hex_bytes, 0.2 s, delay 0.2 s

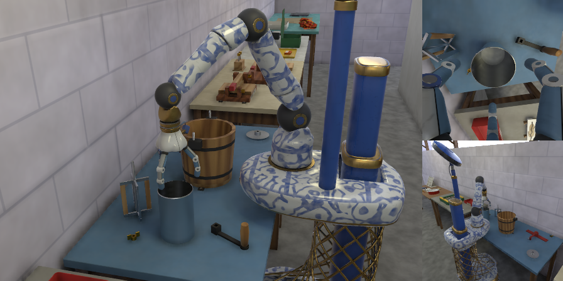R -127 592 1117, 1 100 1, 57 1 -82, 125, tips 0 -70 147, 61 35 147, -61 35 147. Base. Camera 814, -1 40 92, 100 2 0

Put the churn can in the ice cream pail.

7FE8098128008008001E9800800800800800800800800800800800800
